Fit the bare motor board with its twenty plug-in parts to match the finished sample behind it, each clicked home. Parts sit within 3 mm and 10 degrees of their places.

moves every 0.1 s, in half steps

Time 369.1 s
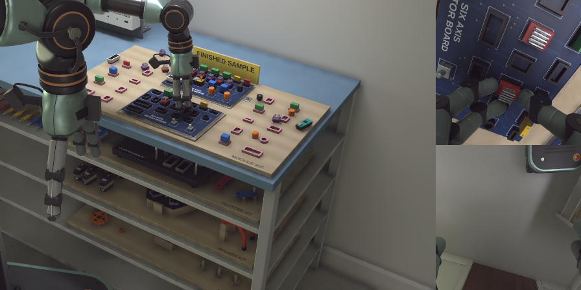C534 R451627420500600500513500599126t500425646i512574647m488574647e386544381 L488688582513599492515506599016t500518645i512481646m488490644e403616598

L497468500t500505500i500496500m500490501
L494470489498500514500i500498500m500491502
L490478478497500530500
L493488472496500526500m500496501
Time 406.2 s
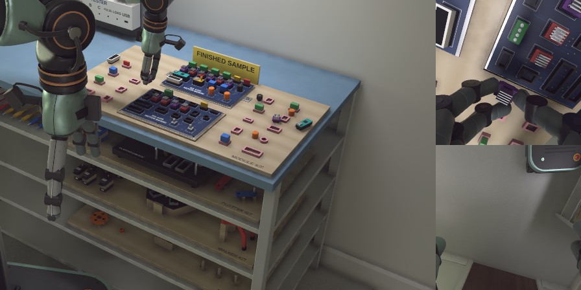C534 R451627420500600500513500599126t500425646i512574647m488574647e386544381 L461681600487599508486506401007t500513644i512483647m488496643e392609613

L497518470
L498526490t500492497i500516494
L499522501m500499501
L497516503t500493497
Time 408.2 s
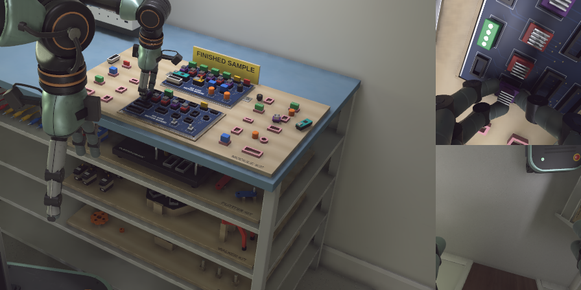C534 R451627420500600500513500599126t500425646i512574647m488574647e386544381 L460688596489599513487511401008t500514645i512484647m488494643e390612602

L499498501m500501500
L500492500t500495498i500512496m500497501
L499492501503502497500t500498500i500508497m500495502
L499496501503504497500i500509497
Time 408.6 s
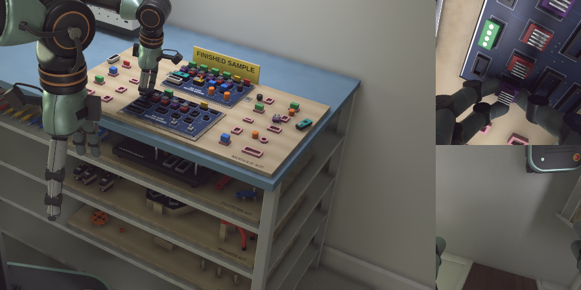C534 R451627420500600500513500599126t500425646i512574647m488574647e386544381 L460687596490599513487512402010t500515645i512484647m488493644e390612602

L497502500t500497499
L499504501501502499500
L499506501
hold
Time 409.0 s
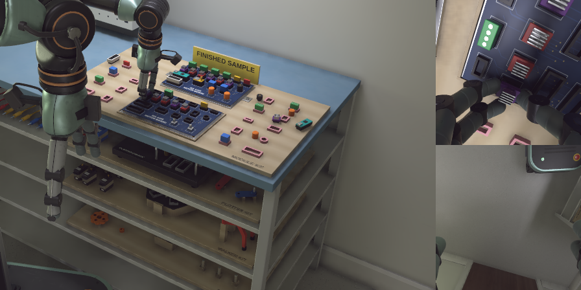C534 R451627420500600500513500599126t500425646i512574647m488574647e386544381 L460688596491599515485513402012t500516646i512484647m488490645e389613601

L499504501t500495498i500509497
Lt500493497i500510496m500502499
Lt500492497i500512496m500503499
Lt500490496i500513495m500505498
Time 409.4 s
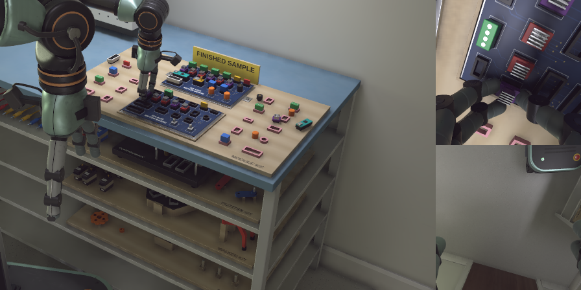C534 R451627420500600500513500599126t500425646i512574647m488574647e386544381 L460688596491599515485513402011t500516645i512484647m488491645e389613601

Lt500494498i500509497m500502499
L497500500t500498499i500503499m500499500
Lt500501500i500499500m500496501
Lt500503500i500498500m500495501
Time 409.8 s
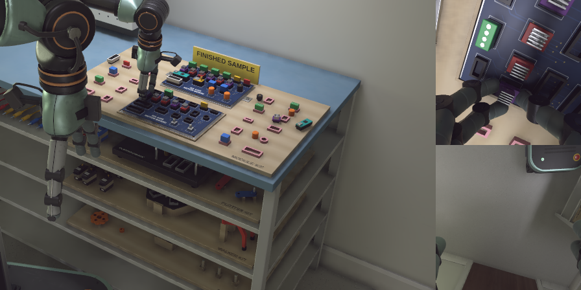C534 R451627420500600500513500599126t500425646i512574647m488574647e386544381 L460688596491599515485513402011t500516645i512483647m488492644e389613601

L499498501t500504500i500497500m500494501
L499482501
L499464504499500499500
L502466515495500488500m500496501
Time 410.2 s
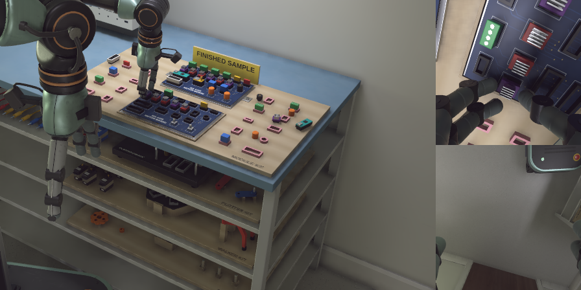C534 R451627420500600500513500599126t500425646i512574647m488574647e386544381 L460685596491599514485513402019t500519645i512480647m488487645e388612603

L507478525492500479500m500495501
L506492529493500483500i500501499
L504498525500500492500m500497501
L501506514m500498501
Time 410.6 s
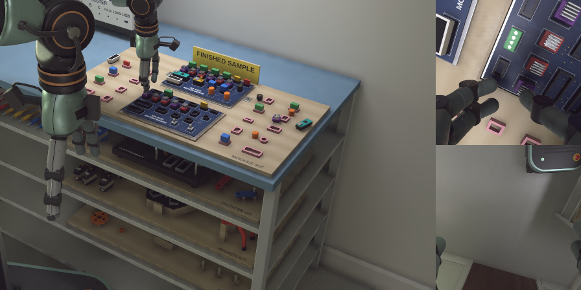C534 R451627420500600500513500599126t500425646i512574647m488574647e386544381 L462683601502599511486511402021t500520645i512481646m488483646e385607613

L499512504
L499518499m500499500
L499526499t500502501
L499526501t500504503
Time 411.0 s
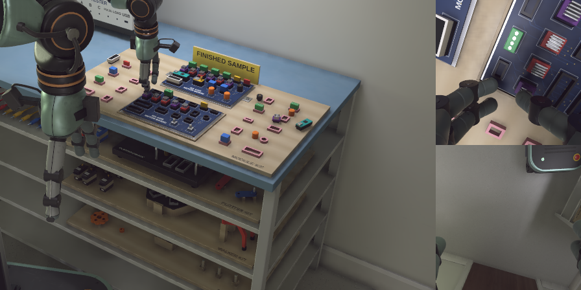C534 R451627419500600500513500599126t500425646i512574647m488574647e386544381 L462684601502599511486512402017t500515642i512481646m488481647e385608612

Lt500507504
Lt500510505
Lt500512506
L500518508t500516506i500497500m500497500
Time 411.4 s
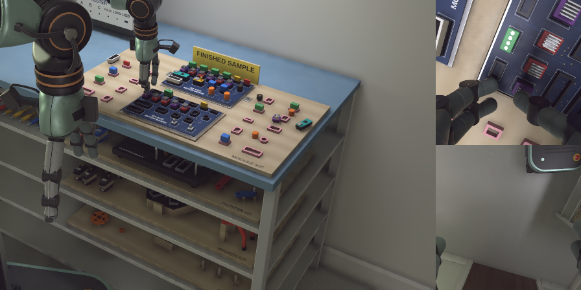C534 R450627419500600500513500599126t500425646i512574647m488574647e386544381 L462684600502599511486511402015t500514642i512481646m488481647e386608611

L499504504t500518506
L501488499500500500500t500520506
L513478485497506500500t500520506
L531470474494516500500t500514503
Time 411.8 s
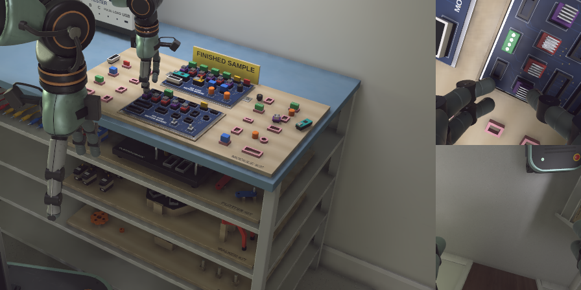C534 R451627420500600500513500599126t500425646i512574647m488574647e387544381 L463682600502599510485510402035t500531648i512479646m488478647e386608612

L553460459490526502500t500496499
L567456452488530505500t500490497
L564458455488528505500t500490497
L546470469492522503500t500494498
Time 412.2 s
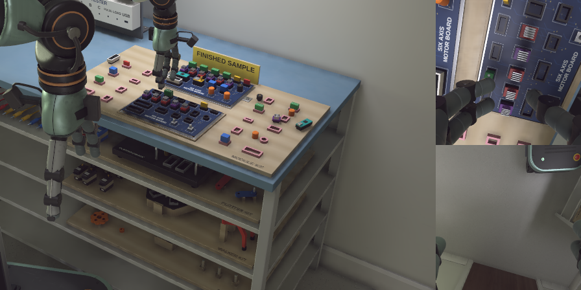C534 R451627420500600500513500599126t500425646i512574647m488574647e386544381 L475674591501600502467503406030t500526646i512478646m488478647e397612607

L525482485496512502500
L507492495497504500500
hold
hold
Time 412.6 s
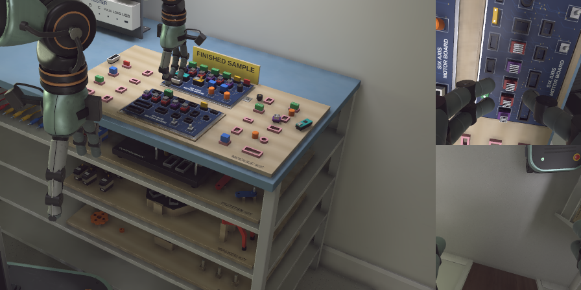C534 R451627420500600500513500599126t500425646i512574647m488574647e387544381 L478672588500600500462500408028t500523645i512478646m488478647e400613605

hold
B506497502
B517491507
B531483512
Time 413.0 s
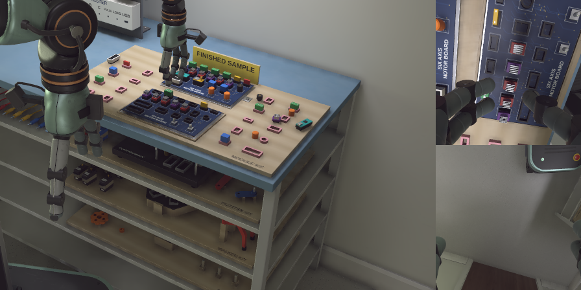C534 R453626420500600500512500599126t500425646i512574647m488574647e390544379 L479672588501600500462500407028t500523645i512478646m488478647e402613604

B542477516
B551473519
B557471522
B558470522
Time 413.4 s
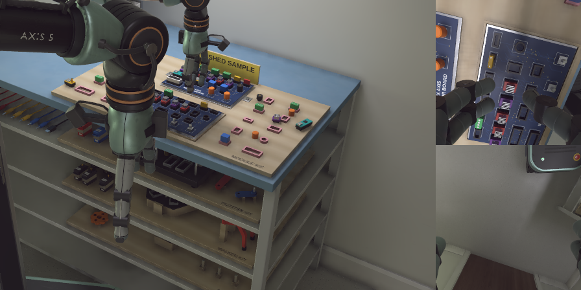C534 R478627410500600500507500600126t500425646i512574647m488574647e415544367 L494672580501600500467500406028t500523645i512478646m488478647e416613592

B556471522
B551474520
B543478517
B532483513
